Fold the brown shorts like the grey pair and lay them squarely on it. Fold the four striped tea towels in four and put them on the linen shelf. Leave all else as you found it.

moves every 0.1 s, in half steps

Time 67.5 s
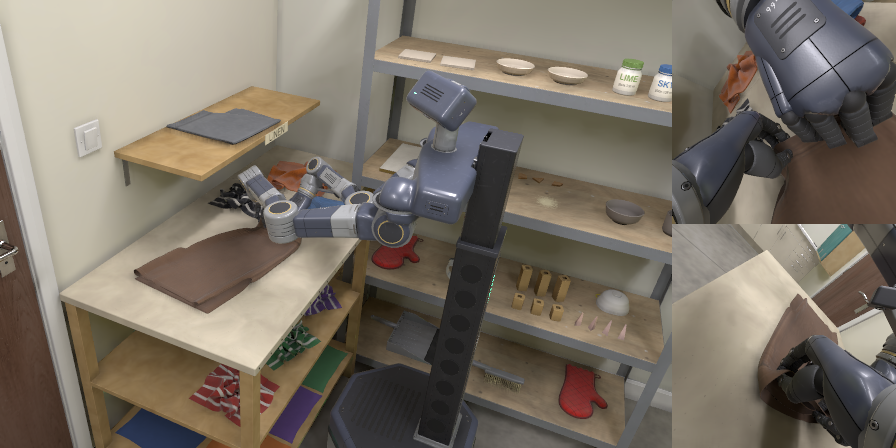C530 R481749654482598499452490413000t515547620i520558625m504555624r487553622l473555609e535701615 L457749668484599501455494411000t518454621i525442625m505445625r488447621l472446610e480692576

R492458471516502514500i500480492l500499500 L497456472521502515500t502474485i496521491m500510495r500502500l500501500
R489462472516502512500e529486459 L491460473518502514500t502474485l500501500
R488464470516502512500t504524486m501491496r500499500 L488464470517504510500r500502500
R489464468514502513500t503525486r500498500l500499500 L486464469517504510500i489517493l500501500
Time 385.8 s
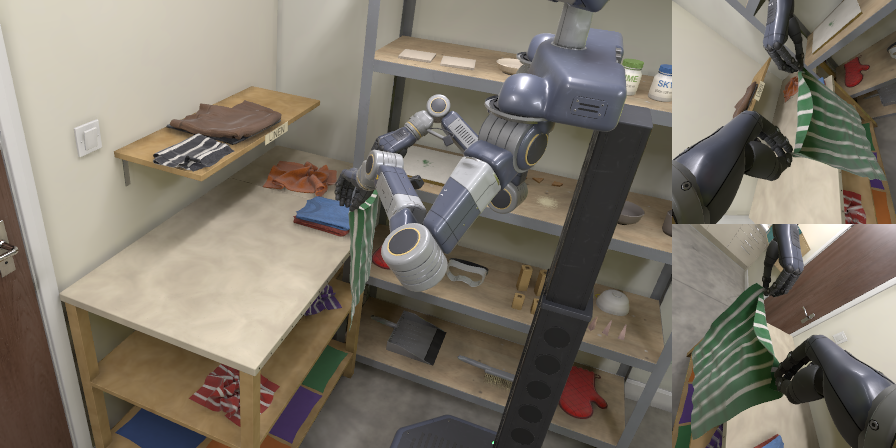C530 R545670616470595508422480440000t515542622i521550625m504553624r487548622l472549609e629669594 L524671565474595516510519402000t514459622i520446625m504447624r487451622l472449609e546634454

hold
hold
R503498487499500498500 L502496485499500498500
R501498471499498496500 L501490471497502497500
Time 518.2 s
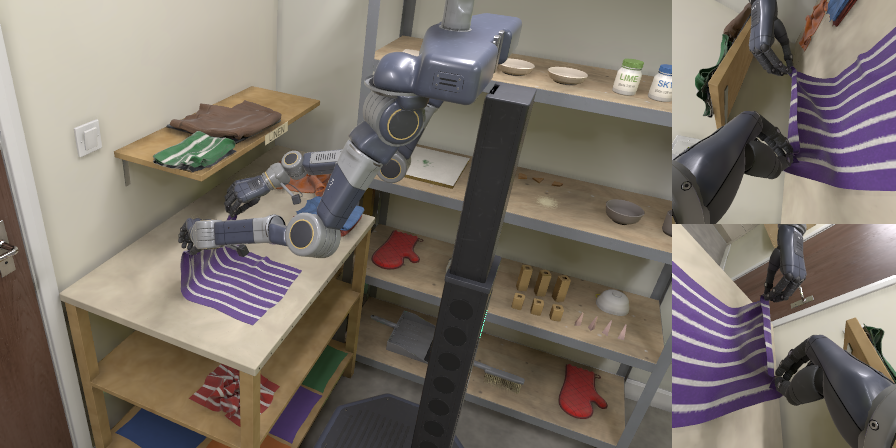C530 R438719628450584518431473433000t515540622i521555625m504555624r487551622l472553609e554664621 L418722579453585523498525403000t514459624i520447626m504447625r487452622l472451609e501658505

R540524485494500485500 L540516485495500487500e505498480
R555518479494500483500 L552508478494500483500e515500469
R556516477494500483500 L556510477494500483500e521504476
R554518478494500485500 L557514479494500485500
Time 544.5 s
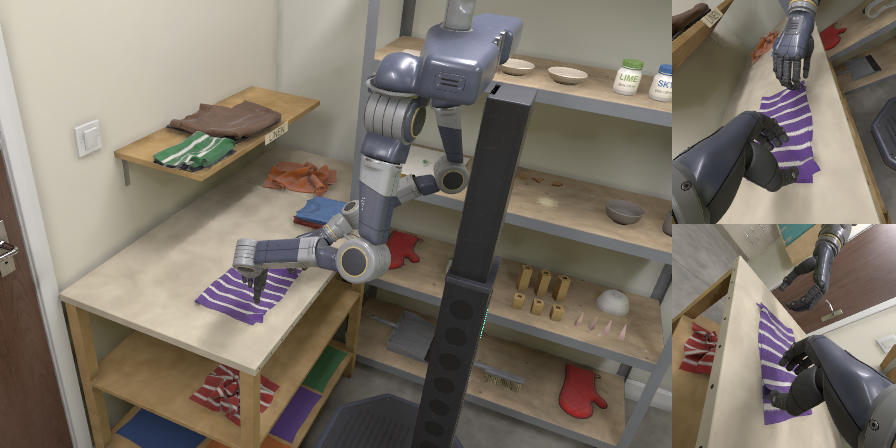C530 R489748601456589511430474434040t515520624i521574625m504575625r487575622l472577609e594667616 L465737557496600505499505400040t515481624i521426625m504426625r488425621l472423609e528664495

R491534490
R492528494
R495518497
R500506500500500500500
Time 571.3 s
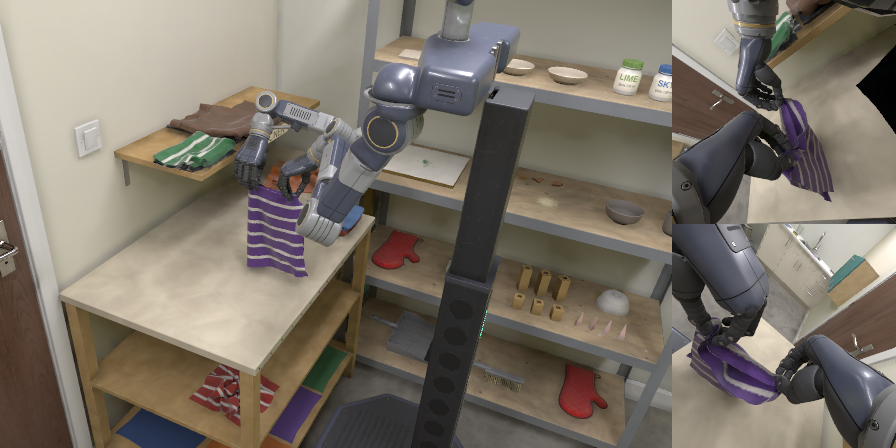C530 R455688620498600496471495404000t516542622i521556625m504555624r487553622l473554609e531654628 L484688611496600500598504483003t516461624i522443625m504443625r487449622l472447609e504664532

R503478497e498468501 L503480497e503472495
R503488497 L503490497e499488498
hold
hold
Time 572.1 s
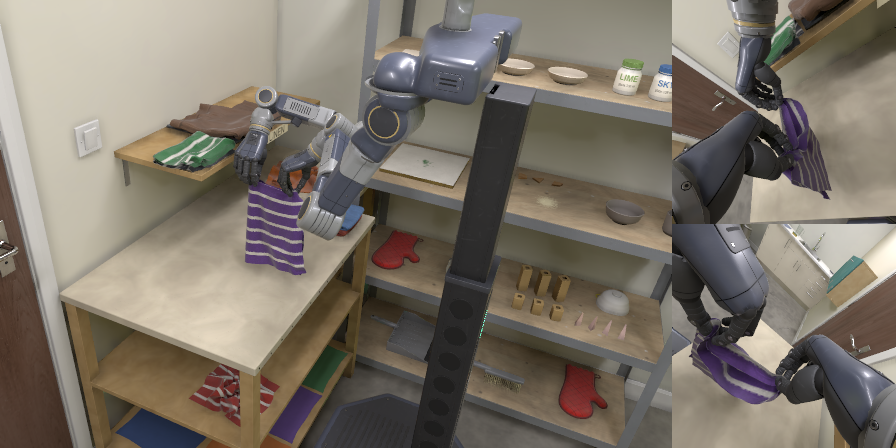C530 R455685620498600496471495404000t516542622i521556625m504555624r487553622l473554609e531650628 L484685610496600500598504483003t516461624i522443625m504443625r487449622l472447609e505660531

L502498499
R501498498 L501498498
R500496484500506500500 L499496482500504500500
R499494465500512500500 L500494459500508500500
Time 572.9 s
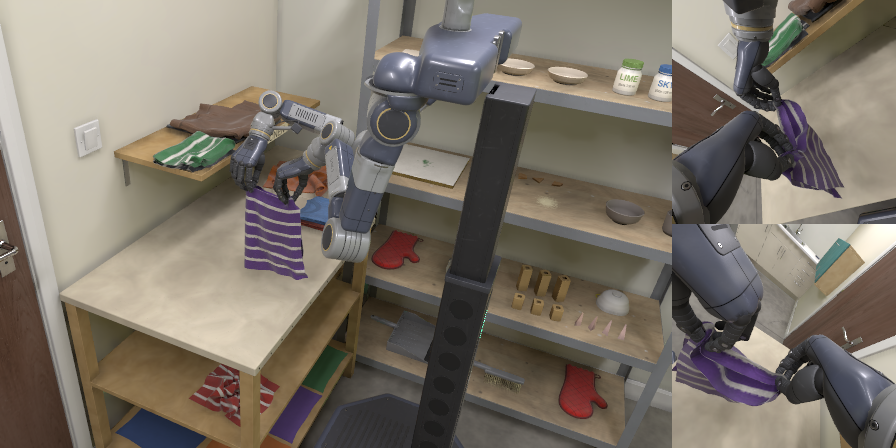C530 R454683605498600496454496411000t516542622i521556625m504555624r487553622l473554609e536655621 L483683594496600501596504471003t516461624i522443625m504443625r487449622l472447609e522667516

R511492472501522502500 L498492453500516500500
R513494488500522500500 L497492464501518502500
R517494494498522501500 L499494465501518502500e636484545
R519494495500524500500 L501496463498522501500e588482529
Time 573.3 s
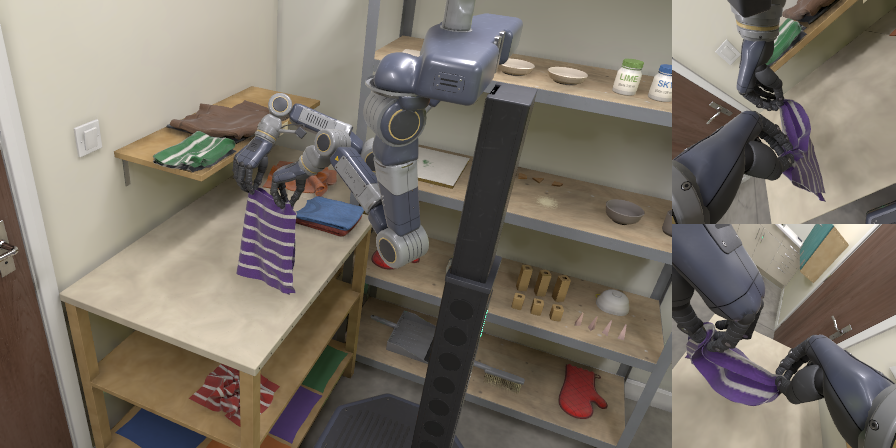C530 R456682601496600496440495420000t516542622i521556625m504555624r487553622l473554609e542659618 L482681584497600503591504460003t516461624i522443625m504443625r487449622l472447609e554667520

R521494492500526500500 L500496461498526501500
R518496491500528500500 L498496461501526502500
R518496489500528500500 L497496466501526502500
R518494491500528500500 L499494471500526500500
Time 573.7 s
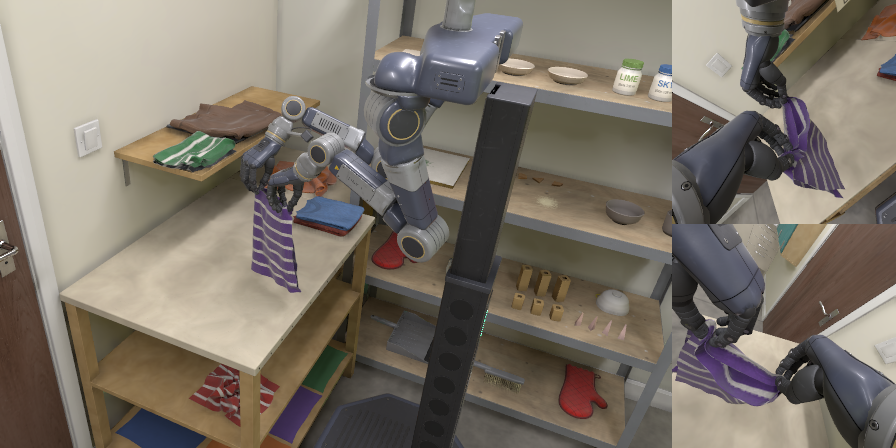C530 R460681599496600497424495435000t515542622i521556625m504555624r487553622l473554609e549663616 L481681576496600503582505443003t516461624i522443625m504443625r487449622l472447609e563664523

R519494493500528500500 L500494475498526501500
R519492493501526502500 L497492480499526502500
R517490495501526502500 L495490483499526502500
R519488495499526504500 L494488483499524502500
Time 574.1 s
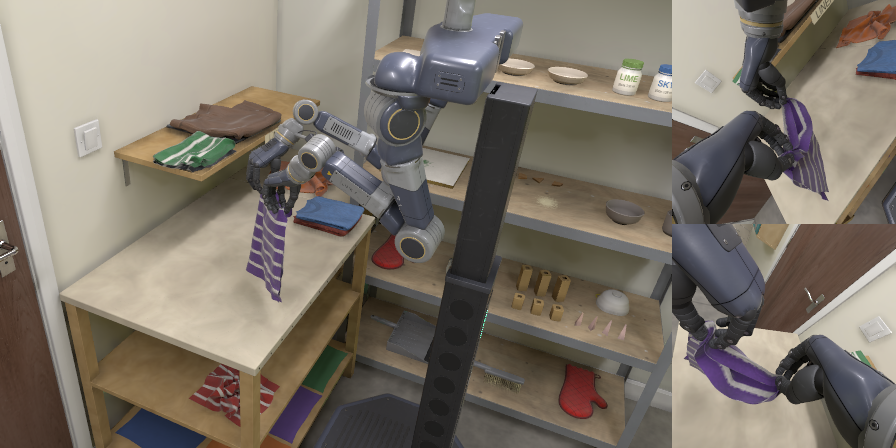C530 R464679598494600498412494452000t515542622i521556625m504555624r487553622l473554609e556665614 L480679572496600503569505427003t517461623i522443625m504443625r487449622l472447609e560665523

R520486497499526504500 L490486484499524504500
R522484498500528506500 L486484485500524506500
R523480500500528506500 L484480488500526506500
R521478503499526504500 L485476491499526504500
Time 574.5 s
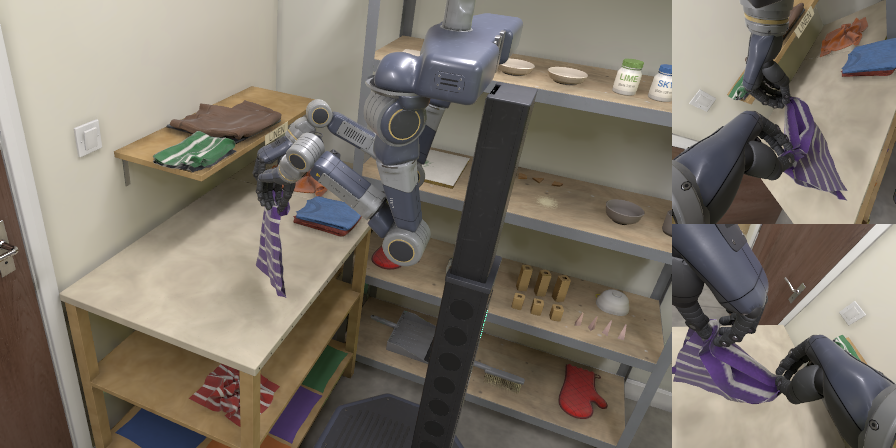C530 R468676598490599499405490472000t515542622i521556625m504555624r487553622l473554609e563667614 L476675569492600504553507416003t517461623i522443625m504443625r487449622l472447609e552667521

R518474504499526504500 L484474494499524504500
R516472504500526506500 L481474499499524504500
R514470507500526506500 L482470501500524506500
R513466511501524510500 L483464506501522510500
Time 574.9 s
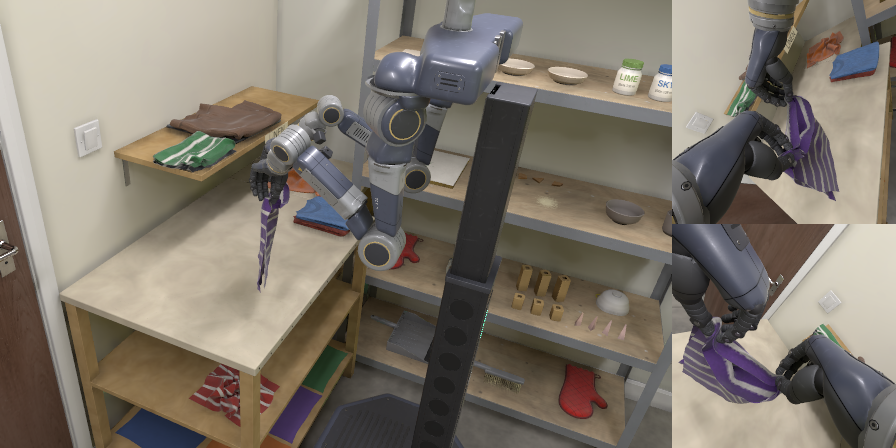C530 R471670599485599501401485492000t515542622i521556625m504555624r487553622l473554609e566668614 L472669568489599505536508407003t517461623i522443625m504443625r487449622l472447609e538669517

R510458514502522514500 L483458513502520514500
R509446520502522516500 L481446522504520515500i499506498
R509436525505522517500 L477436531505518517500
R505432528505520517500 L474432536505518517500
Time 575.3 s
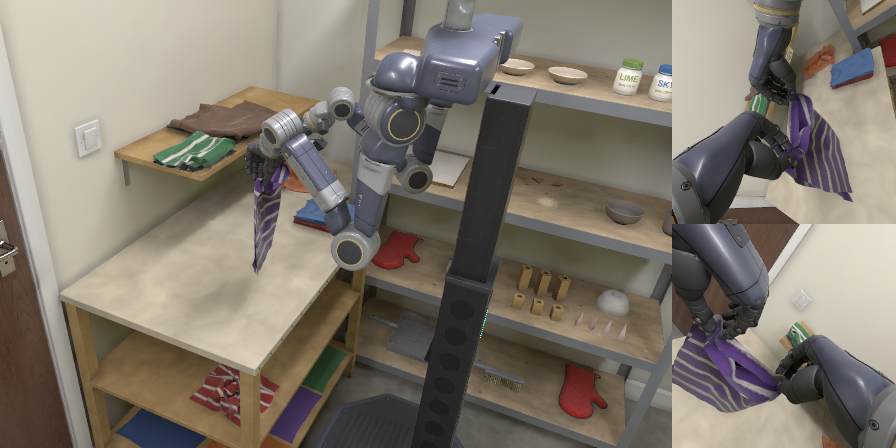C530 R472658603474596506404473508000t515542622i521556625m504555624r487553622l473554609e567668613 L466658573479597509520514403003t517461623i521443625m504443625r487449622l472447609e522667513

R502430531505520517500 L475430538506518517500
R500430533506516517500 L477430539509512518500e421470490
R499430535507510519500 L480432540509508520500e433470497
R496432540508506521500 L483434544508506521500
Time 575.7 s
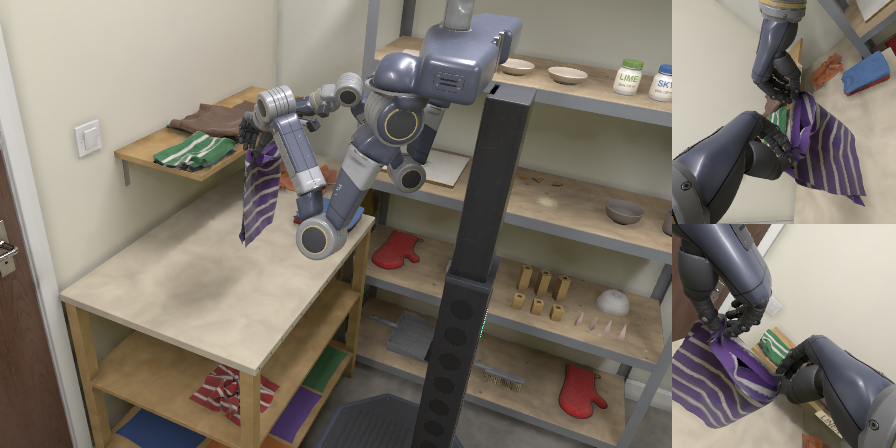C530 R471643611462591514410460518000t515542622i521556625m504555624r487553622l473554609e562667612 L460643582467593517508521402003t517461623i521443625m504443625r487449622l472447609e504660511

R491432546510506522500 L484432548509504520500
R486432549510504522500 L482432550510502522500
R483434552508504521500 L483434552510502522500
R481438555508504523500 L481438555512502522500
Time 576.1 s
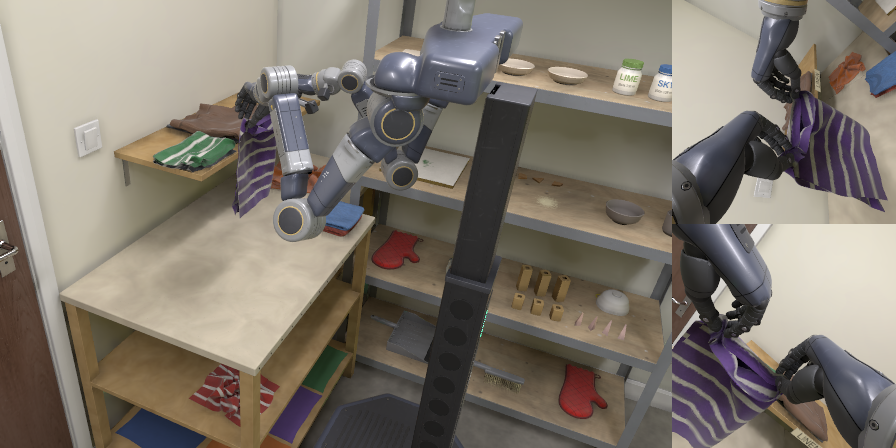C530 R467628622448583521419445518000t515542622i521556625m504555624r487553622l473554609e556665612 L455628594453585524501528404003t517460623i521443626m504443625r487449622l472447609e492653516

R481440553510502524500 L477442556512500522500
R479442555510500524500 L478446557512498524500
R480448557510500524500 L480448557512496524500
R484460548508500521500 L484460548509496520500
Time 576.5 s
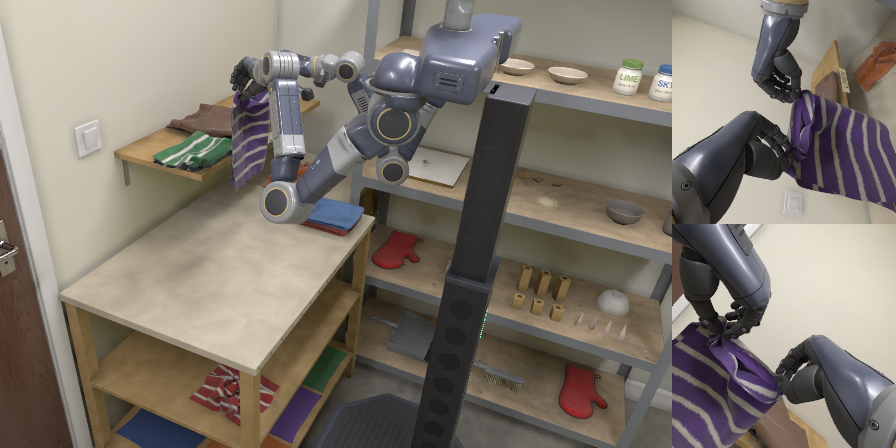C530 R461615634435571528430430513000t515542622i521556625m504555624r487553622l473554609e552664615 L449615607439574530497536407003t517460623i521443625m504443625r487449622l472447609e485647522

R489472536506500515500 L488472534508498514500
R494484518 L496484516
L501494502
hold
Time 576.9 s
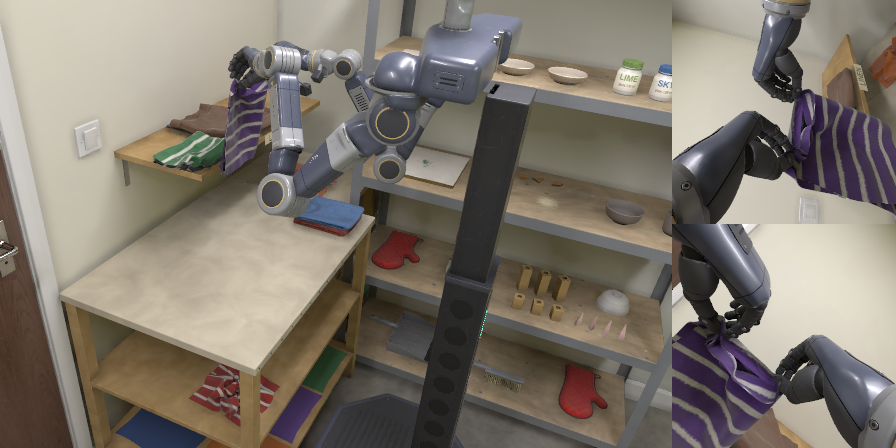C530 R459611640430566529435425511000t515542622i521556625m504555624r487553622l473554609e551663616 L447611612435569532496539408003t517460623i521443626m504443625r487449622l472447609e484646525

L503500497501500502500
hold
hold
hold
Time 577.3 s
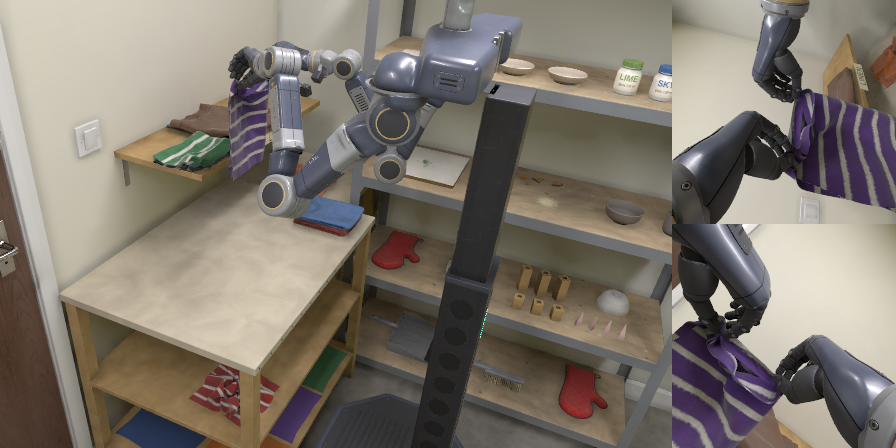C530 R459611639430565529435425511000t515542622i521556625m504555624r487553622l473554609e551663616 L447611611434568532495539408003t517460623i521443626m504443625r487449622l472447609e484646525

hold
hold
hold
hold
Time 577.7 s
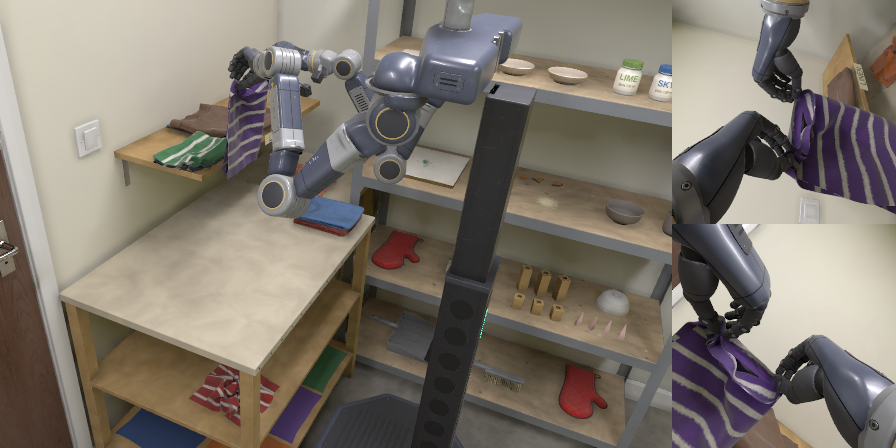C530 R459611639430566529435425511000t515542622i521556625m504555624r487553622l473554609e551663616 L447611611434568532495539408003t517460623i521443626m504443625r487449622l472447609e484646525

L502498499
hold
hold
hold
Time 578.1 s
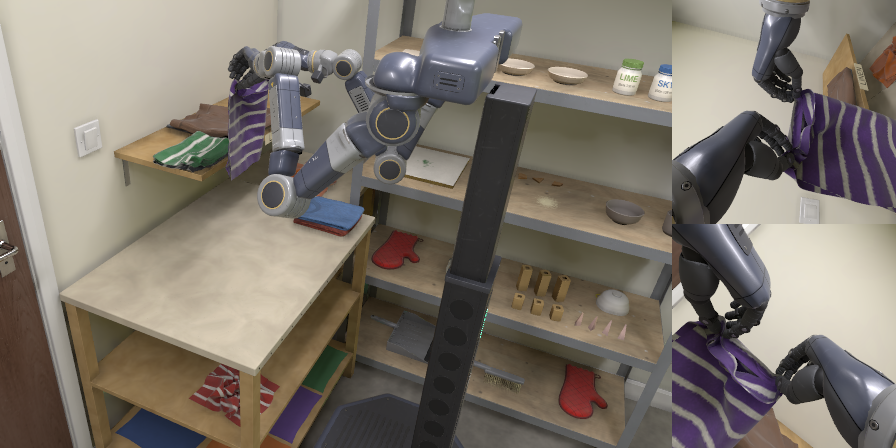C530 R459611639430566529435425511000t515542622i521556625m504555624r487553622l473554609e551663616 L447611611434568532495539408003t517460623i521443626m504443625r487449622l472447609e484646525

hold
hold
hold
hold
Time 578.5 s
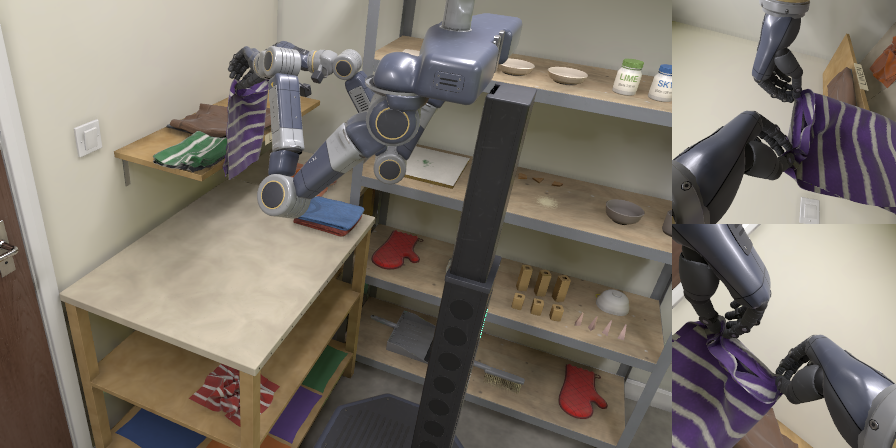C530 R459611639430566529435425511000t515542622i521556625m504555624r487553622l473554609e551663616 L447611611434568532495539408003t517460623i521443626m504443625r487449622l472447609e484646525

hold
hold
hold
hold
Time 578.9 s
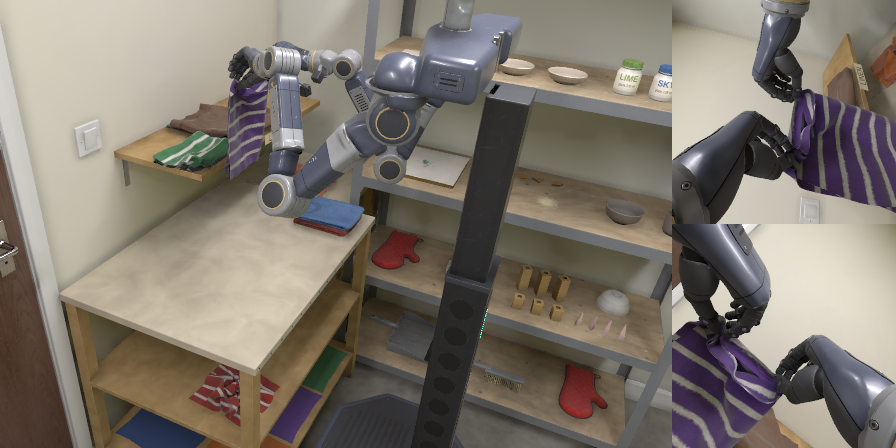C530 R459611639430566529435425511000t515542622i521556625m504555624r487553622l473554609e551663616 L447611611434568532495539408003t517460623i521443626m504443625r487449622l472447609e484646525

hold
hold
hold
hold
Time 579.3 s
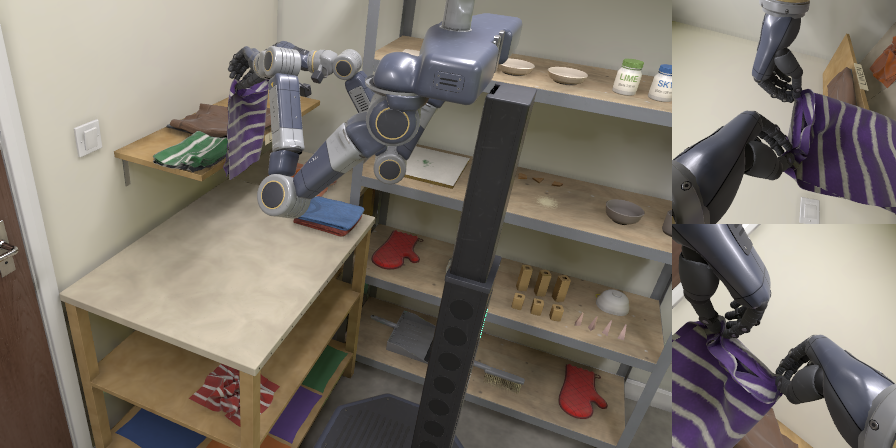C530 R459611639430566529435425511000t515542622i521556625m504555624r487553622l473554609e551663616 L447611611434568532495539408003t517460623i521443626m504443625r487449622l472447609e484646525

hold
hold
hold
R496502507 L498504507
R490504517501500502500 L490510515
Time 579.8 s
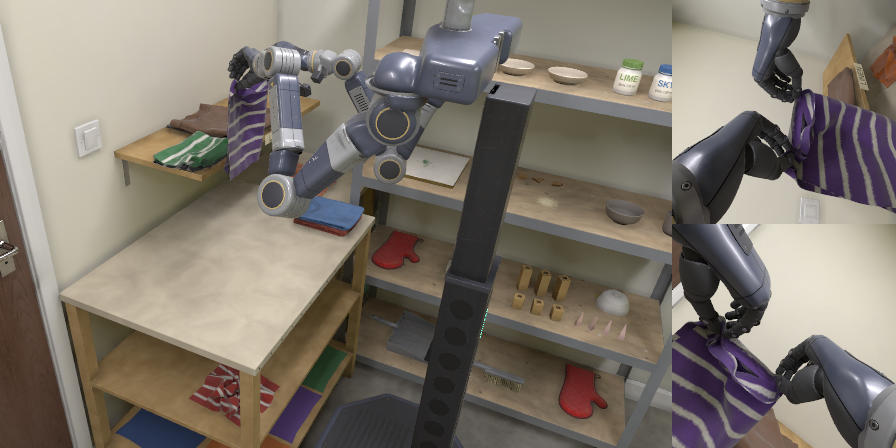C530 R458611640430566529435425511000t515542622i521556625m504555624r487553622l473554609e551663616 L446612612434568532496539408003t517460623i521443626m504443625r487449622l472447609e484646525

R482506525 L482514525501500502500
R475506531501500502500 L475516531
R468506529 L468514527501500502500
R465504524501500502500 L464508522
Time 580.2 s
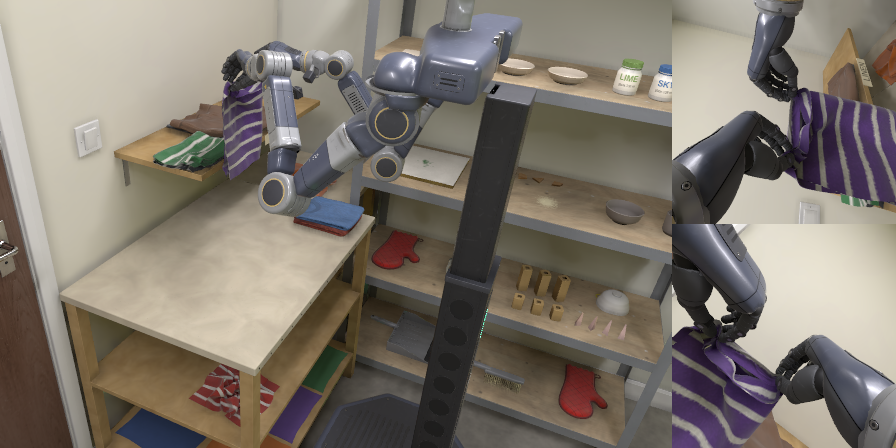C530 R452613646430565529435425511000t515542622i521556625m504555624r487553622l473554609e549662618 L440615618434567532495539408003t517460623i521443626m504443625r487449622l472447609e484646527

R461502518e477490500 L463504518
R461500516 L461502516
R460500515 L458500515502500501500
R459500517 L458500515
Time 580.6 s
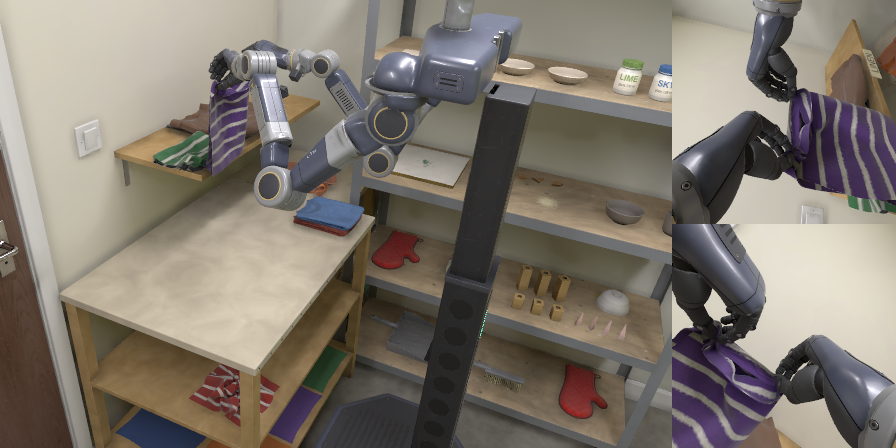C530 R443613650429564530436424511000t515542622i521556625m504555624r487553622l473554609e544660619 L431616622434567533495540408003t517460623i521443626m504443625r487449622l472447609e481643528

R459500517 L459500517
R459500517 L459500519
R459500519 L459500517
R461498518 L459500517
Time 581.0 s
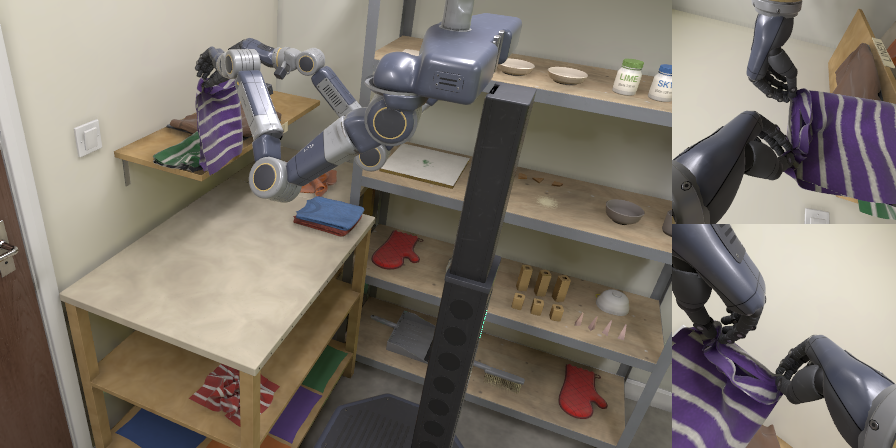C530 R433614654429564529436424511000t515542622i521556625m504555624r487553622l473554609e538656621 L421617627433567533495540408003t517460623i521443626m504443625r487449622l472447609e478639531

R461498516 L459500517
R461500516 L461500516
R461504516 L461502516
R461504516 L460504515
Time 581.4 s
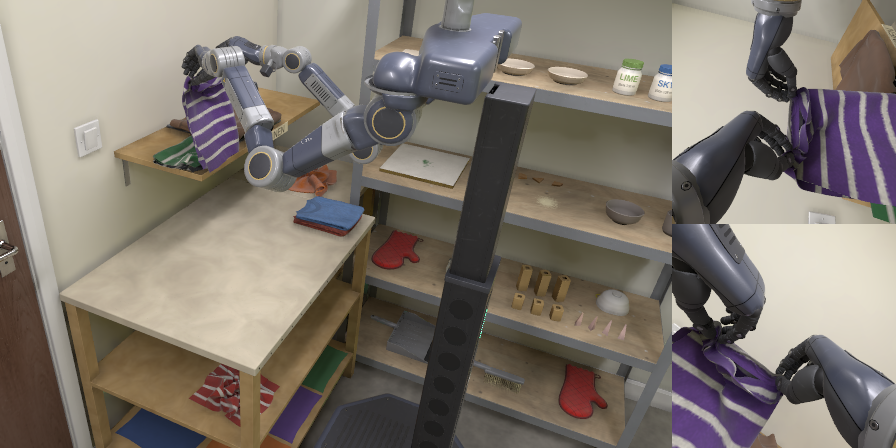C530 R423614658429564530436424511000t515542622i521556625m504555624r487553622l473554609e532652623 L411617631433567533495540408003t517460623i521443626m504443625r487449622l472447609e476634534

R469504514 L470504512
R480502509 L480504509
R493500504
R502498499 L501498498
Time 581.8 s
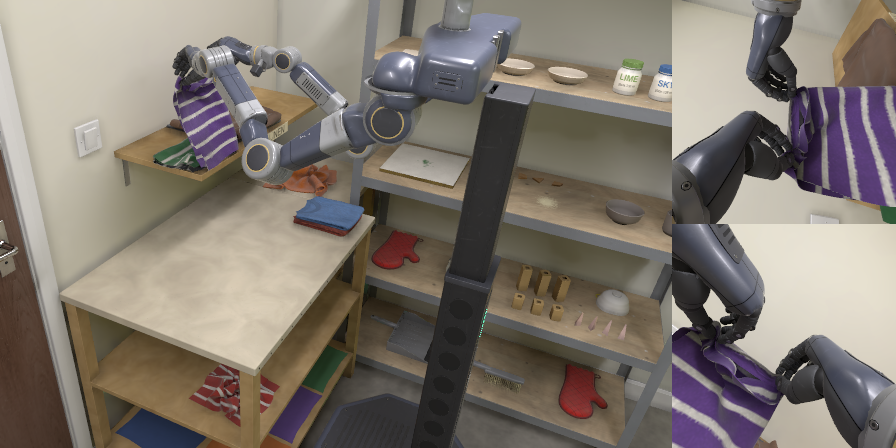C530 R418615661429564530436424511000t515542622i521556625m504555624r487553622l473554609e529650624 L406618633433567533495540409003t517460623i521443626m504443625r487449622l472447609e474631536

hold
hold
hold
hold
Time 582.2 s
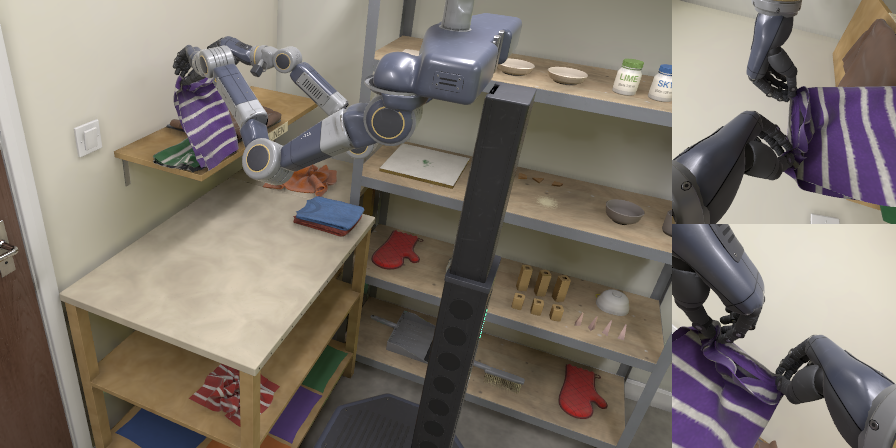C530 R418615661429564530436424511000t515542622i521556625m504555624r487553622l473554609e529650624 L406618633433567533495540409003t517460623i521443626m504443625r487449622l472447609e474631536

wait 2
L504498499
hold
R496500501 L496500501
R485502504 L485502504
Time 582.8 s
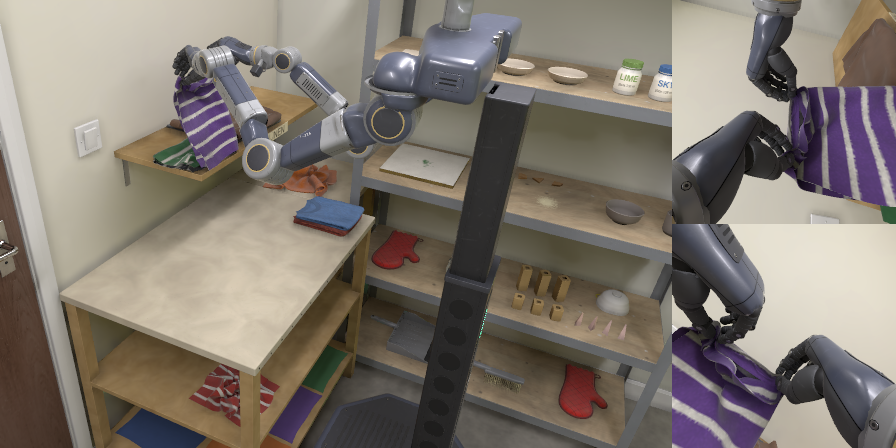C530 R417615661429564530436424511000t515542622i521556625m504555624r487553622l473554609e529649624 L405618633433567533495540409003t517460623i521443626m504443625r487449622l472447609e474631536

R473506509 L473506509
R468512512 L468512512
R469520514 L468522512
R473528513 L472528511
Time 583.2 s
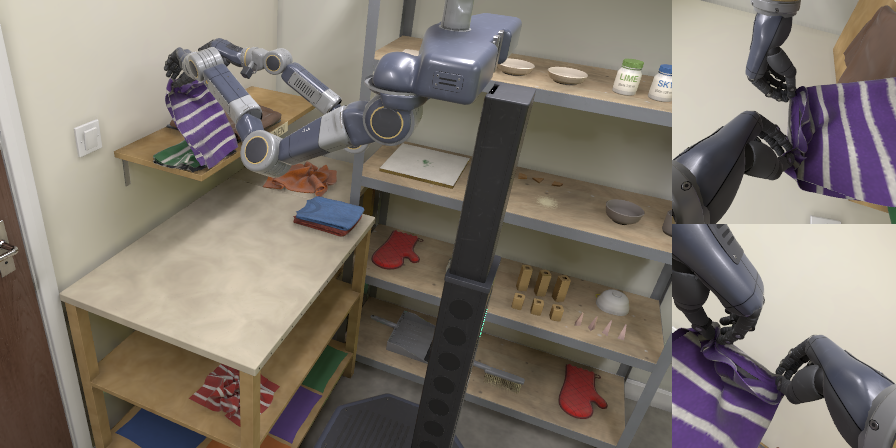C530 R410618664429564530436424511000t515542622i521556625m504555624r487553622l473554609e526646626 L398622636433567533495540408003t517460623i521443626m504443625r487449622l472447609e473628539

R476532510 L476532510
R478532510 L479534508
R478534510 L479534508
R480536509 L479534508
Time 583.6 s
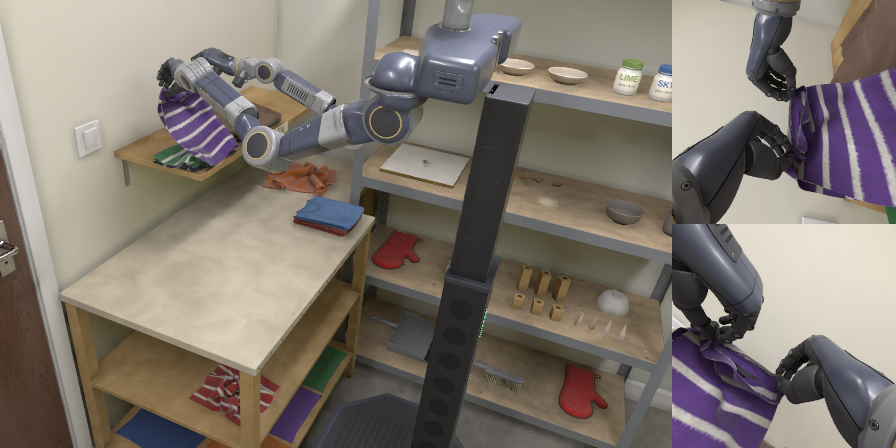C530 R404626666429564530436424511000t515542622i521556625m504555624r487553622l473554609e525645627 L392630638433567533495540409003t517460623i521443626m504443625r487449622l472447609e474626543

R480536509 L479534508
R479538508 L481534507
R481540507 L482536509
R484542508499500498500 L483540506498500499500
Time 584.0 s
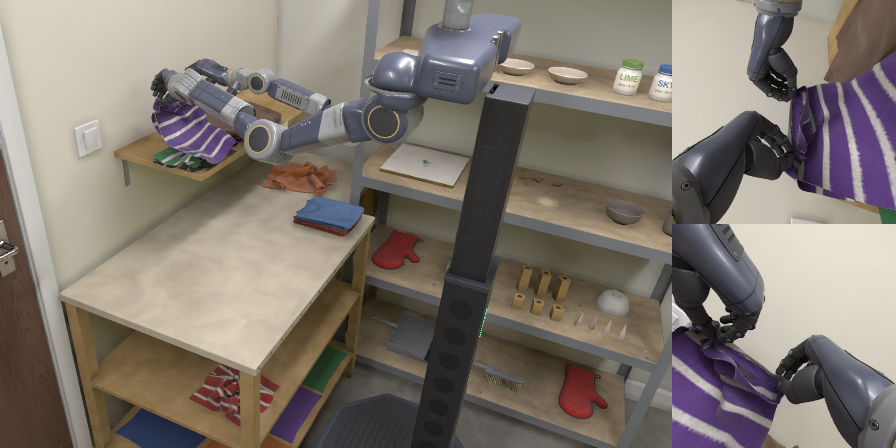C530 R399635668429564530436424511000t515542622i521556625m504555624r487553622l473554609e524643629 L387638640433567533495540409003t517460623i521443626m504443625r487449622l472447609e474624548

R489536507497500497500 L491534504497500497500
R497528503497500495500 L500526500498500494500
R514518492495500489500 L518514491495500489500
R537510484494500483500 L539506484492500484500
